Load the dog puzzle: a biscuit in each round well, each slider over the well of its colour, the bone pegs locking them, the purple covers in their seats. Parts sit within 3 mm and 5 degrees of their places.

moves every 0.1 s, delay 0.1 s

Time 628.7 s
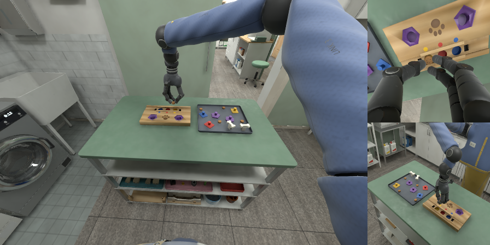C542 R478610426500600500409500542008t500482676i515517679m485508677e559496357

R487498496
R497499499
R500499500
hold
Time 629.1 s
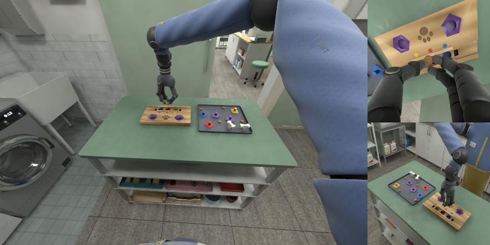C542 R474610425500600499410500543008t500482676i515517679m485508677e556496357

hold
hold
hold
hold
R498510506512500499500
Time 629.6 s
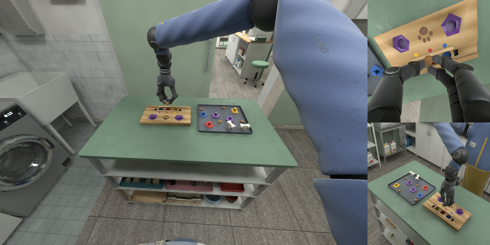C542 R474610425500600500409500543008t500482676i515517679m485508677e556496357

R496521512523500498500
R494530511530501499500e511505502
R494533508530501499500t500503499i500493497
R496527503521501500500
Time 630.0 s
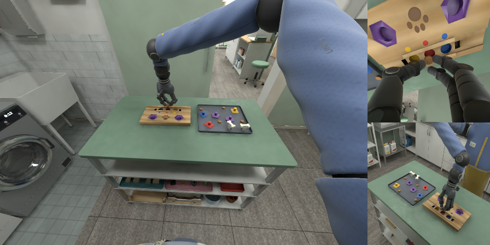C542 R472621431502594535410487541008t500482676i515517678m485508677e560497358

R497517500509500500500
R499508499
hold
hold
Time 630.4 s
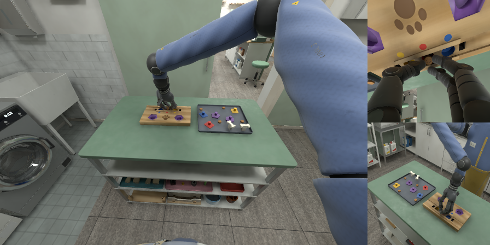C542 R472626431502591542410484540008t500482676i515517678m485508677e560499359

hold
Rt500502500i500497499
Rt500499500i500499500
Rt500498500i500501500m500502500
Rt500497500i500502500m500503500
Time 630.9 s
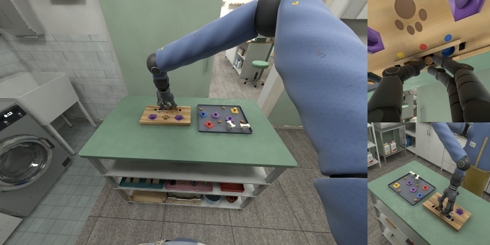C542 R472626431502591542410484540009t500481676i515518678m485508677e560499359

Rt500496500i500503500m500504500
hold
Rm500502500
Rt500497501
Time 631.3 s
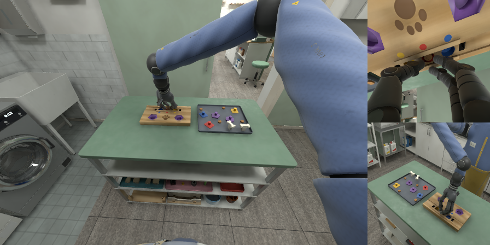C542 R472626431502591542410484540014t500479675i515520678m485511677e560499359

Rt500496501
hold
R499496499
R499491499
R502480499499498500500t500499501m500503501e506490495
R506466498498494500500t500503500m500507501e515481491
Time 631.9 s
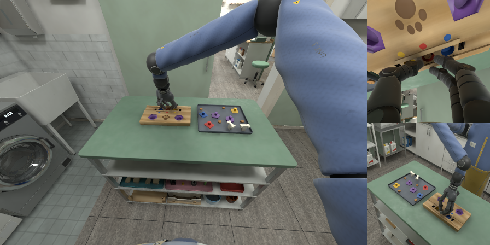C542 R472624431502591542410484540018t500475676i515521678m485512677e561497358

R518462494496490500500t500503500m500507501e531479488
R535468489494486500500m500506501e548482487
R547482486492484499500e557489486
R552491485492483499500e558494486
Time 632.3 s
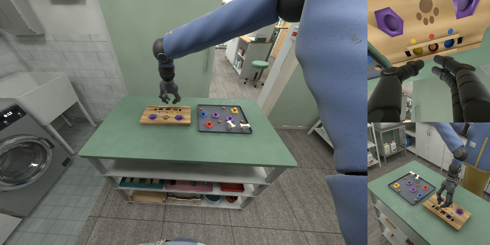C542 R482611428496593536404486526019t500478676i515521679m485519678e578488352

R554498484492483498500e555498486
R553499484492483498500e550498485
R554499483492483497500e545498484
R553498483493483497500e540498483
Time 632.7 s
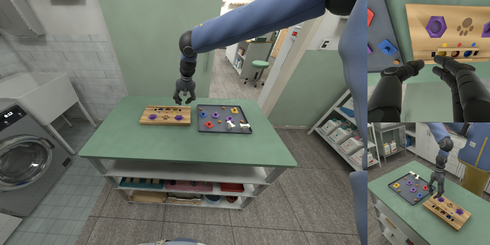C542 R504610422491597524401490503020t500478676i515521679m485520678e599486345

R553498483493483496500e536497483
R553499484493484496500e530496484
R553499484493484495500e527497485
R553499484493483495500e531508488
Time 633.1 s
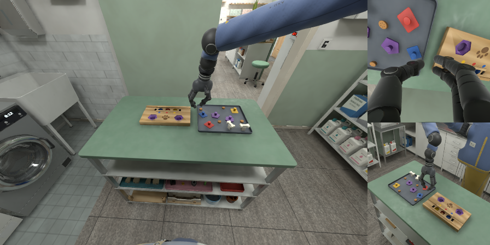C542 R526610415491599513402494480020t500478676i515521679m485520678e613484337

R552502484494483494500e531513490
R552506484494484494500e530518493
R544517486495486494500e521519498
R530532490496489495500e511523506
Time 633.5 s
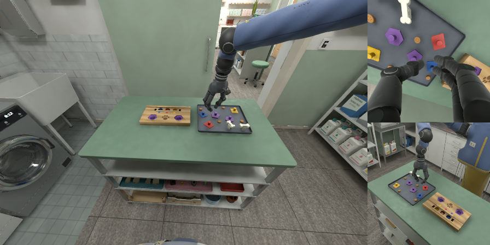C542 R548612408496600503409498458020t500478676i515521678m485520678e626490333

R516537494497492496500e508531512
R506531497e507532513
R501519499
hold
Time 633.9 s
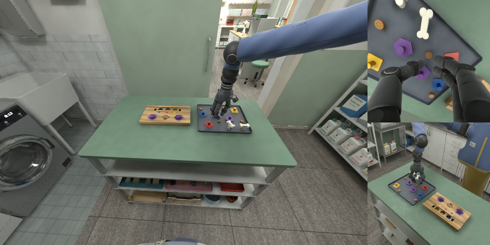C542 R555625406500600499414499449020t500478676i515521678m485520678e629500336

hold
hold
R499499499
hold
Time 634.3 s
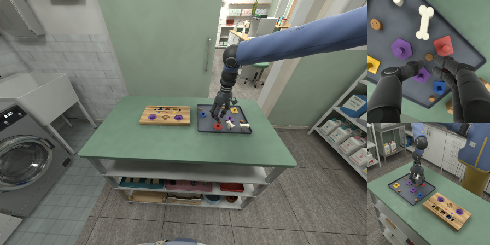C542 R555626406500600500414500449020t500478676i515521678m485520678e629500337

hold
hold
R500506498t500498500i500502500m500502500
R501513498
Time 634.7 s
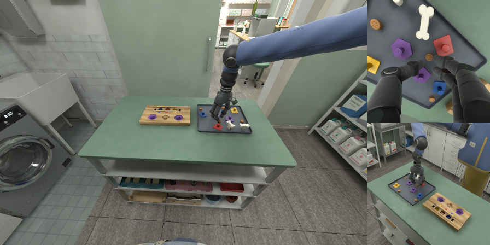C542 R555627406500600500414500449020t500478676i515521678m485520678e629500337

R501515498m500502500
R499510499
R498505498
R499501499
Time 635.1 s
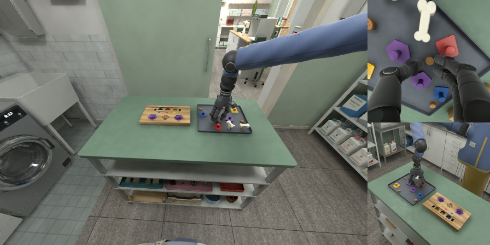C542 R555632405500600499414500449023t500476676i515522678m485522678e629503338

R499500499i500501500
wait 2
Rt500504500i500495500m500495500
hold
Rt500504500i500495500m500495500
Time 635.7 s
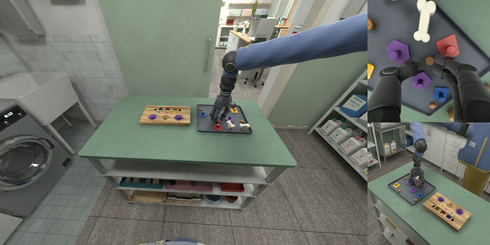C542 R555632406500600500414500449020t500478676i515520678m485520678e629503338

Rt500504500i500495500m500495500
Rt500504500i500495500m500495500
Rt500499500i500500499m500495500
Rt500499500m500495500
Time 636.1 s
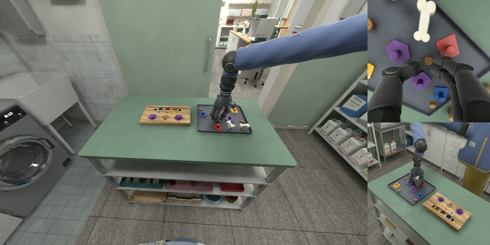C542 R555632406500600500414500449013t500481677i515517679m485514678e629503338

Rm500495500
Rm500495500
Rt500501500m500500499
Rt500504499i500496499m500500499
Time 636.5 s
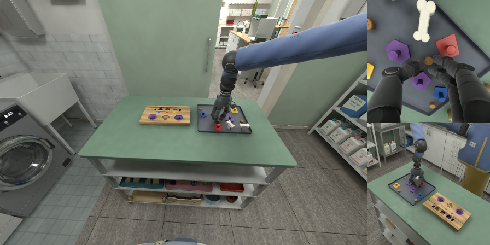C542 R555632406500600500414500449011t500480676i515518678m485509678e629503338

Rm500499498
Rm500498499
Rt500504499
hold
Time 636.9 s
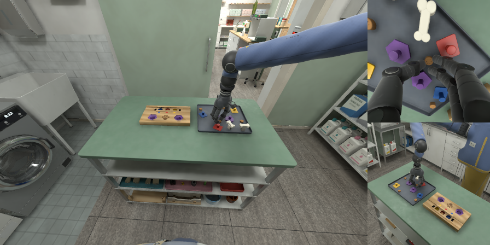C542 R555632406500600500414500449009t500481676i515518678m485508676e629503338

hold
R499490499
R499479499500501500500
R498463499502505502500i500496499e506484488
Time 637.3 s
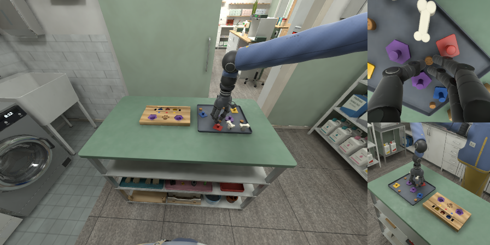C542 R555630405500600500414500449008t500482676i515518678m485508676e630502337

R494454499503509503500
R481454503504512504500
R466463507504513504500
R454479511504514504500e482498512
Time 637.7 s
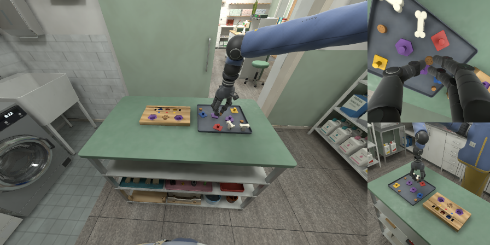C542 R550613407496600505408498462008t500482676i515518678m485507676e630495333

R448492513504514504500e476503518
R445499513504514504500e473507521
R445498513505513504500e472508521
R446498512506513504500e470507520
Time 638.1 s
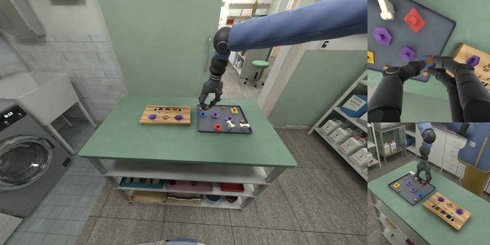C542 R529610412492599512402495481008t500482676i515518678m485507676e618496341

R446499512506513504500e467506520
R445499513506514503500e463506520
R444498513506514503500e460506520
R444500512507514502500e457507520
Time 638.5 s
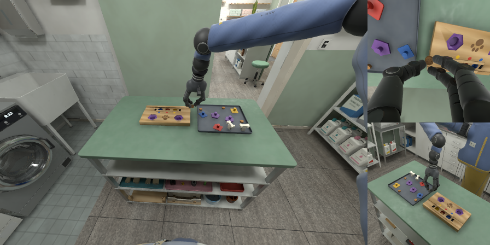C542 R507610419492597521400491500008t500482676i515518678m485507676e602497349

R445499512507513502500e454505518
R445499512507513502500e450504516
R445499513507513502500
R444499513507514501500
